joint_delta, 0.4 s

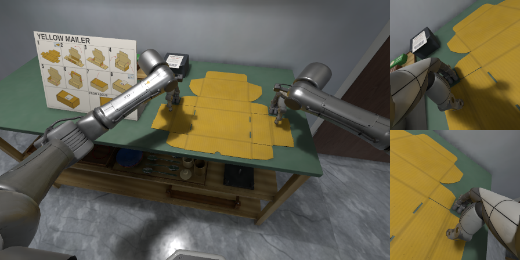R joints 51 52 -56 98 51 -72 60, 702 -250 23, -20 8 -98, 98 -5 -20, 53, tips 13 16 134, 25 86 135, 6 85 135, -11 86 131. L joints 47 33 -39 91 40 -84 45, 723 176 22, -20 -6 -98, -98 5 20, 53, tips 13 -16 134, 25 -85 135, 6 -86 135, -11 -86 131. Torso joints 627. Base. Camera 133 9 562, 64 8 -76, 12 -99 0

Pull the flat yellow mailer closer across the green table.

R476518504558487485531501t500500500i500500500m500500500r500500500 L469512504564493474524501t500500500i500500500m500499502r500500500 B500500500
